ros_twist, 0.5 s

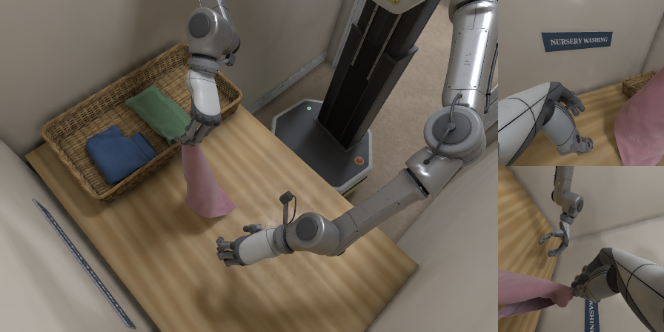R 783 116 368, 60 -1 -80, 19 97 13, 0, tips 18 46 135, 27 55 136, 6 51 135, -11 52 132. L 792 313 179, 0 -56 -83, -100 3 -2, 54, tips 13 -15 134, 25 -85 135, 7 -85 135, -12 -86 131. Base. Camera 967 524 1089, -31 -34 -89, -80 59 6

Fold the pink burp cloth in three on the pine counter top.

right_twist: {linear: {x: 0.042, y: -0.005, z: 0.069}, angular: {x: 0.00, y: -0.02, z: 0.00}}
right_gripper: {position: 0.000}
right_thumb: {thumb_x: 0.001, thumb_y: -0.001, thumb_z: 0.002}
right_index: {index_x: 0.000, index_y: 0.000, index_z: 0.000}
right_middle: {middle_x: 0.000, middle_y: 0.000, middle_z: 0.000}
right_ring: {ring_x: 0.000, ring_y: 0.000, ring_z: 0.000}
left_twist: {linear: {x: 0.009, y: 0.003, z: 0.004}, angular: {x: -0.16, y: 0.03, z: 0.20}}
left_gripper: {position: 0.054}
left_thumb: {thumb_x: 0.000, thumb_y: 0.000, thumb_z: 0.000}
left_index: {index_x: 0.000, index_y: 0.000, index_z: 0.000}
left_middle: {middle_x: 0.000, middle_y: 0.000, middle_z: 0.000}
left_ring: {ring_x: 0.000, ring_y: 0.000, ring_z: 0.000}
cmd_vel: {linear: {x: 0.000, y: 0.000}, angular: {z: 0.000}}
